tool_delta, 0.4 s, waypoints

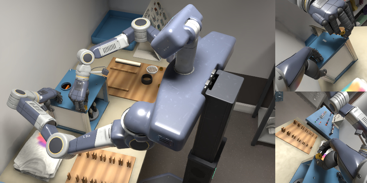R -250 1023 887, -1 100 0, -29 0 -96, 18, tips 15 28 124, 24 61 125, 6 60 125, -10 43 56, -22 41 51. L -392 1049 921, 11 98 19, -53 22 -82, 34, tips 15 -22 124, 21 -71 125, 4 -72 125, -12 -72 121, -27 -73 109. Base. Camera 2055, 0 72 69, 100 0 0

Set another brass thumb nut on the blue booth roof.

R498498504497501500485t501508498i499494498m500498499r500500500l500500500 L501502505499501500499t500500500i500500500m500500501l500500500 B500500500
